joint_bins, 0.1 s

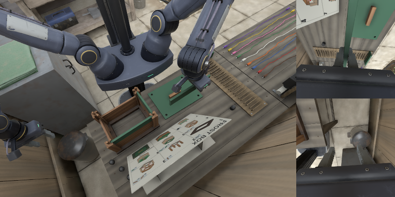R joints 80 22 48 100 -39 59 -26, 340 -500 201, 0 0 -100, 17 -99 0, 56. L joints 16 34 46 109 -56 84 -24, 400 193 240, -6 34 -94, -99 -17 0, 8. Torso joints 582. Base. Camera 646 -93 777, -46 11 -88, 39 92 -9

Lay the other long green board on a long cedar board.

128 128 128 128 128 128 128 131 116 132 129 127 132 132 140 1 128 128 128 128
